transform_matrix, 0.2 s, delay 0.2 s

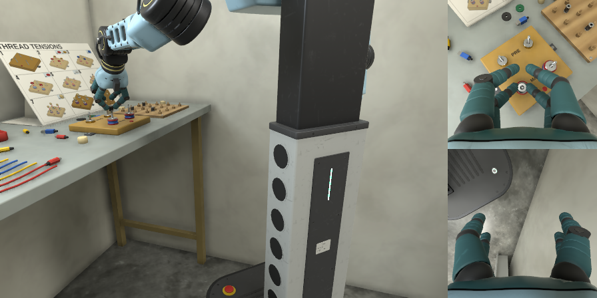R 134 -260 528, 22 -1 -98, 88 -42 20, 112, tips 19 -66 131, 19 66 131, -19 66 131, -19 -66 131. L 318 430 930, 63 10 -77, 16 -99 0, 8, tips 19 12 131, 19 -12 131, -19 -13 131, -19 13 131. Base. Camera -653 503 1076, 86 -40 -31, -42 -91 -1
right matrix: 0.415 0.883 0.219 0.134 0.906 -0.422 -0.012 -0.260 0.082 0.204 -0.976 0.528; gripper: 0.112; thumb: 0.019 -0.066 0.131; index: 0.019 0.066 0.131; middle: -0.019 0.066 0.131; ring: -0.019 -0.066 0.131
left matrix: 0.758 0.155 0.634 0.318 0.118 -0.988 0.101 0.430 0.642 -0.002 -0.767 0.930; gripper: 0.008; thumb: 0.019 0.012 0.131; index: 0.019 -0.012 0.131; middle: -0.019 -0.013 0.131; ring: -0.019 0.013 0.131
base: 0.000 0.000 0.000

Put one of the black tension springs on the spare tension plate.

right matrix: 0.415 0.883 0.218 0.134 0.906 -0.423 -0.011 -0.260 0.082 0.203 -0.976 0.528
left matrix: 0.757 0.156 0.634 0.319 0.118 -0.988 0.101 0.430 0.642 -0.002 -0.767 0.916; gripper: 0.009; middle: -0.019 -0.004 0.128; ring: -0.019 0.005 0.128
